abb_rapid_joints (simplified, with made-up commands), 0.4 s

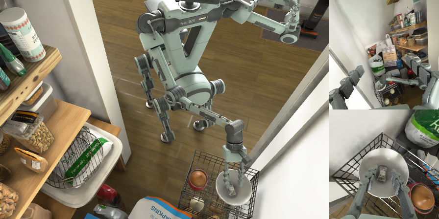R joints 45 -6 -18 68 -12 -80 -147, 785 -96 657, 59 -15 -79, -26 -97 -1, 41. L joints 56 52 4 133 -80 68 9, 414 122 1152, 52 -85 -7, -85 -51 -11, 116. Torso joints 214. Camera 967 -486 1627, -53 22 -82, 37 93 1
T_ROB_R: MoveAbsJ [44.9,-6.4,-18.0,67.8,-12.1,-80.4,-146.6], v10, fine, tool0;
T_ROB_R: g_MoveTo 41.3;
T_ROB_L: MoveAbsJ [56.2,52.0,4.3,133.4,-79.6,67.5,9.4], v10, fine, tool0;
T_ROB_L: g_MoveTo 116.0;
Set_torso [214.0];

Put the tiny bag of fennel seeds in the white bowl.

T_ROB_R: MoveAbsJ [45.4,-6.7,-18.9,77.8,-11.8,-91.2,-148.0], v200, fine, tool0;
T_ROB_L: MoveAbsJ [56.2,52.1,4.3,133.4,-79.6,67.6,9.4], v10, fine, tool0;
